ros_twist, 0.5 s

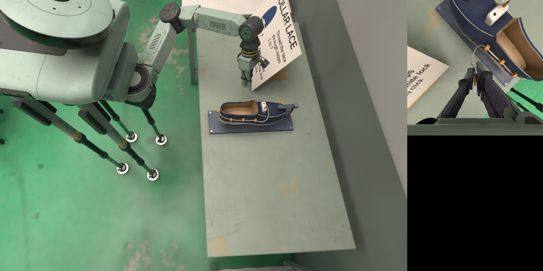R 667 152 151, 15 -29 -95, -52 -84 17, 5. Base. Camera 560 -453 1024, -5 35 -93, 99 15 0

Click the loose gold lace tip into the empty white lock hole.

twist: {linear: {x: 0.047, y: -0.042, z: 0.092}, angular: {x: -0.14, y: -0.48, z: -0.50}}
gripper: {position: 0.000}
cmd_vel: {linear: {x: 0.000, y: 0.000}, angular: {z: 0.000}}
